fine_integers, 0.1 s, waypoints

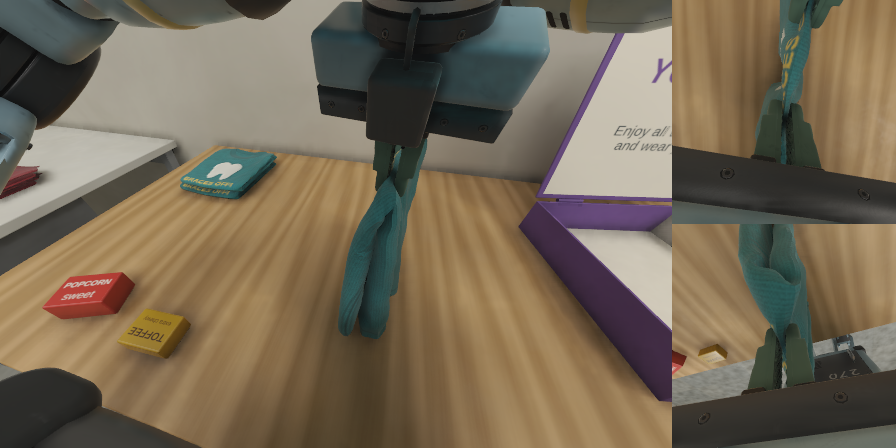R 529 5 242, -29 8 -95, -14 -99 -4, 6. L 439 17 246, 31 0 -95, -13 -99 -4, 6. Base. Head 15 42. Camera 240 21 360, 72 19 -67, 26 -97 0
52920,543,24178,-30421,1991,4662,614,43881,1735,24630,-30772,2086,-4854,646,0,0,0,2603,7320

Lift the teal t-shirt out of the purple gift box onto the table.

53595,115,24409,-29318,4524,4305,507,44908,3134,24765,-30166,4844,-4978,557,-10,-19,-1,2560,7327
